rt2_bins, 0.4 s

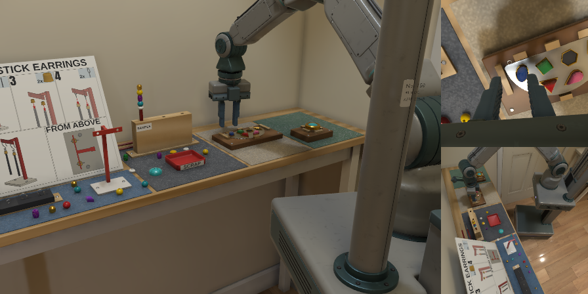R 636 213 60, 3 1 -100, 14 -99 -1, 30. Camera -543 446 455, 92 -16 -37, -17 -98 1

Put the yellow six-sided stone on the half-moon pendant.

0 100 187 141 133 102 116 186
